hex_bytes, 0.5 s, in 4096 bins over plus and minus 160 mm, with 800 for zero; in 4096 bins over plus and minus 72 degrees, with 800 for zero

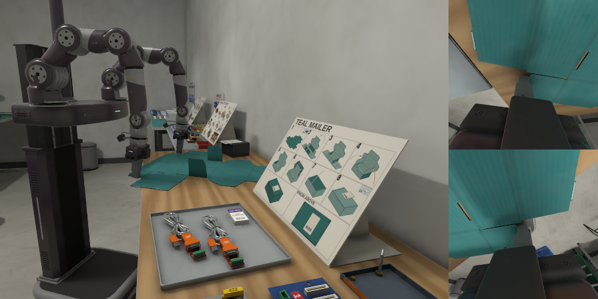R -340 342 1000, -12 99 3, -24 -1 -97, 0. L -238 341 1413, -11 99 3, -25 0 -97, 0. Base. Camera 355, 1 22 97, 100 -3 0

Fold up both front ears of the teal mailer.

7FD7BE7E182380A7FCFFF7FD8427E17EC7FE800FFF800800800
